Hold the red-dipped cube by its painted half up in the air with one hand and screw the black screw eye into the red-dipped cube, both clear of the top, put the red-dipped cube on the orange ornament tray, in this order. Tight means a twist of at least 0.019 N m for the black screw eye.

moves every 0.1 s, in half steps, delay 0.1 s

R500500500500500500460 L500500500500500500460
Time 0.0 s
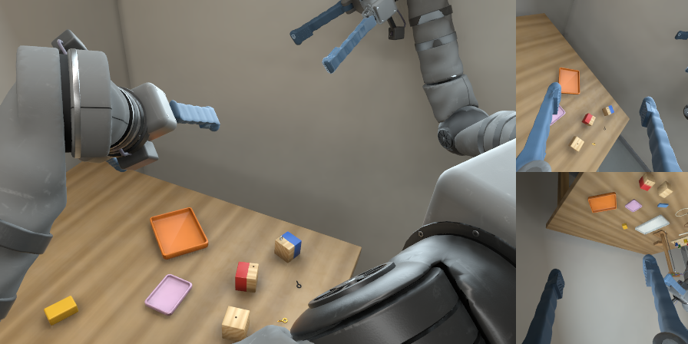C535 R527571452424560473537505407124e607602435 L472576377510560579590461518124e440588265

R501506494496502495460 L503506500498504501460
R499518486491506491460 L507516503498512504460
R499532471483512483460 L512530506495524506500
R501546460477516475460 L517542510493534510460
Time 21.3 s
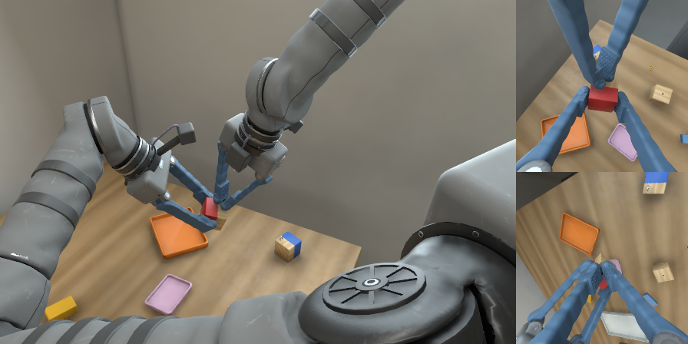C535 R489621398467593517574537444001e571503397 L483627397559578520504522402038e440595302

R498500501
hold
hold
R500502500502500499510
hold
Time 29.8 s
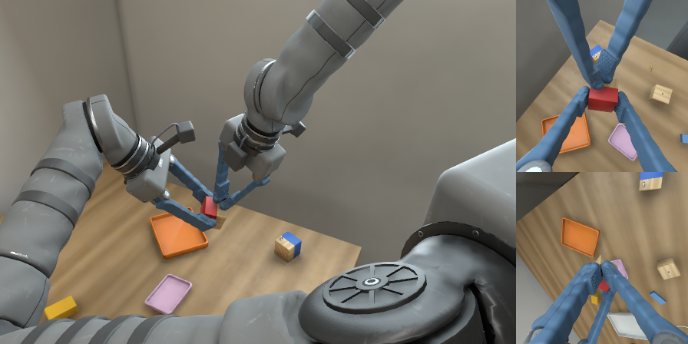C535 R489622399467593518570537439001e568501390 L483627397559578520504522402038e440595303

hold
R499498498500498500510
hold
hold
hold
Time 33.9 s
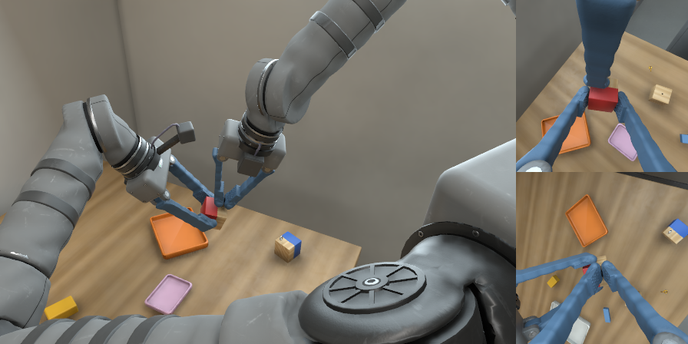C535 R489622399467593518594534497001e572508405 L483627397559578520504521402038e440595303

R499498496461610521510e474456403
R498498497476570515500
hold
hold
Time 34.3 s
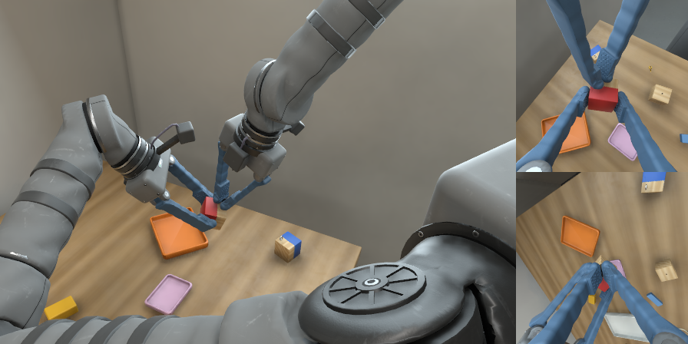C535 R489622398467593518572537441001e569501391 L483627397559578520504522402038e440595303

hold
hold
R500500500509478496500
R500500500523436488500
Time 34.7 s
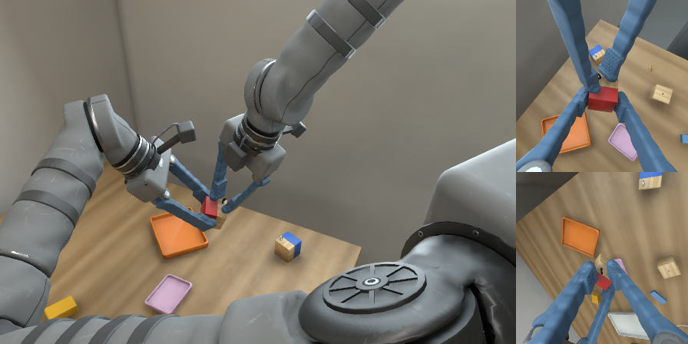C535 R489622398467592518570537440016e568501389 L483627397559579520504521402038e440595303

R502500499536398479500
R501500502544378476500
R500500500546372474500e525552596
R498500501547370476500
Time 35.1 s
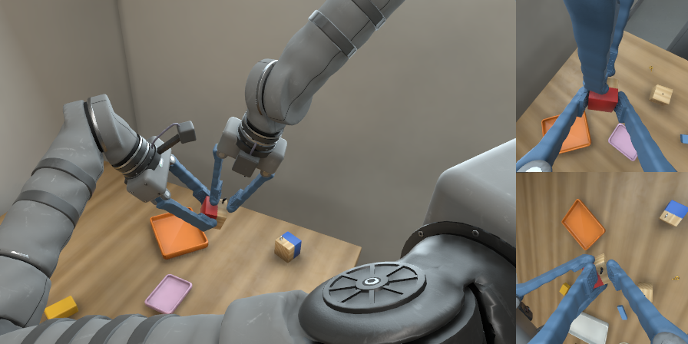C535 R489622398467593518594534496016e570504397 L483627397559579520504522402038e440595303

R500500503547370476500
R500500503547370476500
R500500500548370475500
R500500500547370473500
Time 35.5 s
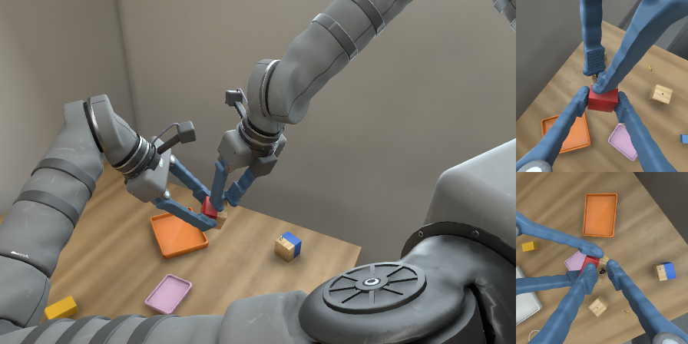C535 R489622398467593518571512570016e574513411 L483627397559578520504522402038e440595303

R500500500547370473500
R500500500547370473500
R500502500539392479500
R498500501523434488500
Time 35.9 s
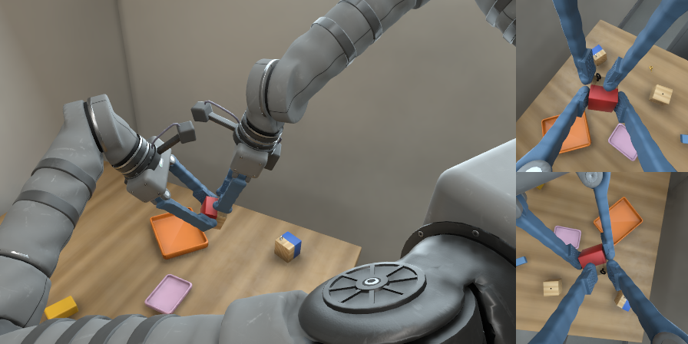C535 R489622398467593518502482598016e576520418 L483627397559579520504521402038e440595303

R498500501511470495500
R500500500
R500500500502498499484e498492494
R500500500500500500500
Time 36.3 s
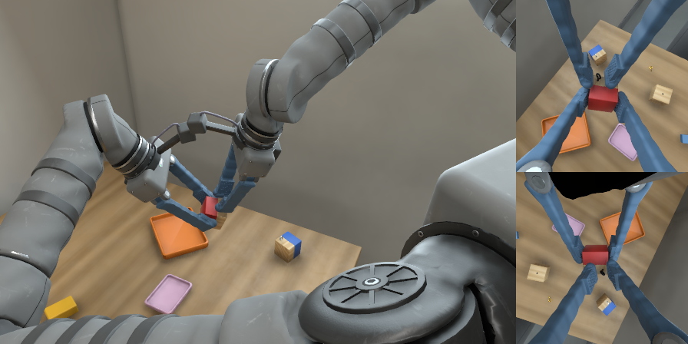C535 R489622398467593518481475595016e576522420 L483627397559579520504521402038e440595303

R500500500
hold
hold
hold
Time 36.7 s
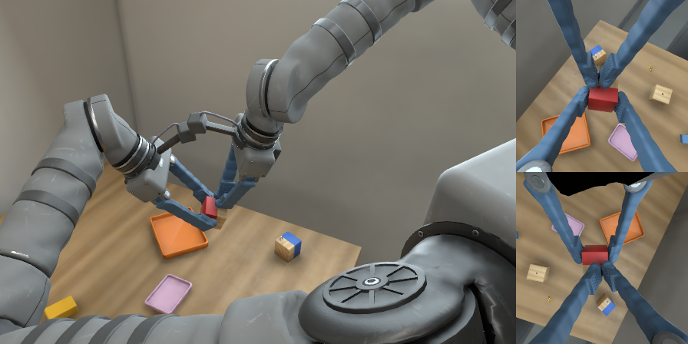C535 R489622398467593518481475595002e576521419 L483627397559578520504521402038e440595303

Re498492494
Re496478481
Re492466469
R500500497494520505500e490460463
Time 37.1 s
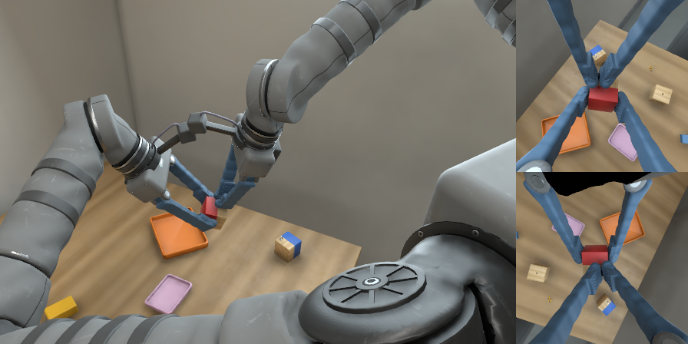C535 R489622398467593518481475595001e575519417 L483627397559578520504522402038e440595303

R502500499479560512500e491460460
R502500499464598519500e488460457
R502498499455620523500
R500498500453628524500
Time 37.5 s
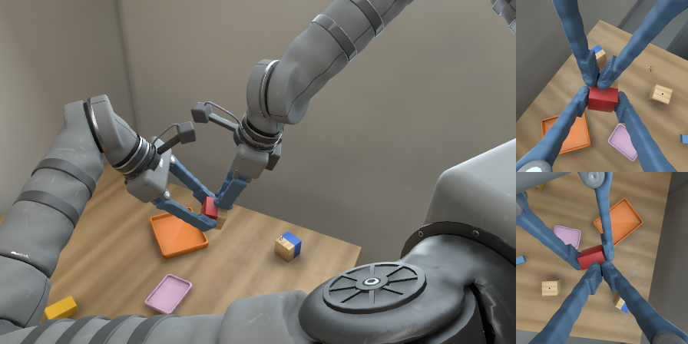C535 R489622398467593518518488598001e574513412 L483627397559578520504522402038e440595303

R499500498454632526500e492476469
R499500498453632527500e495488484
R500500497453632527500e497490485
R500500497450632526500e491474460
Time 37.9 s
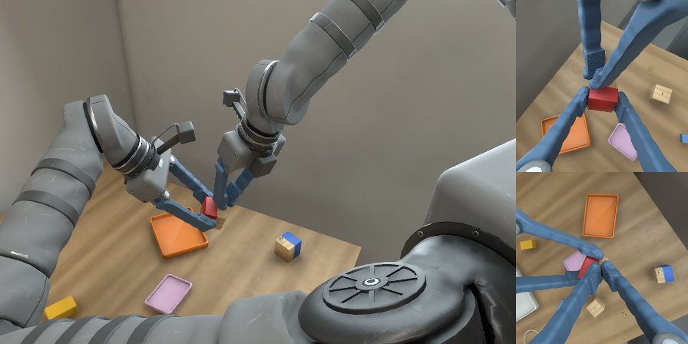C535 R489622398467592519580518557001e572509406 L483627397559578520504522402038e440595303

R500500497452632525500e484464437
R500500497452632525500e479460424
R500500497452632525500
R499498498459612522500
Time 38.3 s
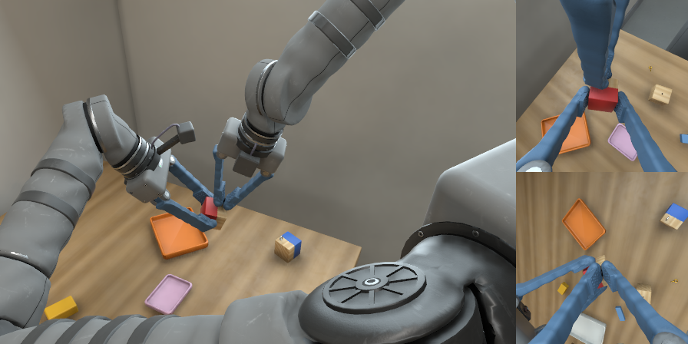C535 R489622398467593518591536479001e570504398 L483627397559578520504521402038e440595303

R499498498473572514500
hold
R499500498497512502500
hold
